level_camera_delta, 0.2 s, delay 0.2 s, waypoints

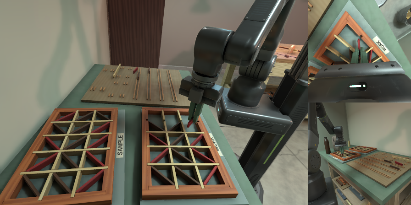R 150 304 414, 0 100 0, 81 0 -58, 5. Camera 368, 4 53 85, 100 -8 0

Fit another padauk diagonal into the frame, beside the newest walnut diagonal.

R498530498500500500495
